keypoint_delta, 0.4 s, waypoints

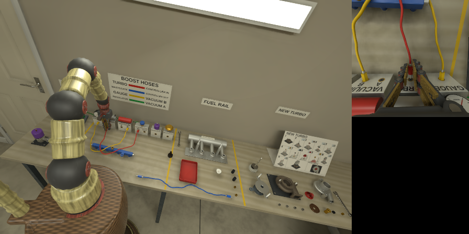R -400 965 919, 0 100 1, -99 0 10, 12. Base. Camera 1867, 10 64 76, 99 -15 0

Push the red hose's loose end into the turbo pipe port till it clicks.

R500500506489500502513500499 B500500500
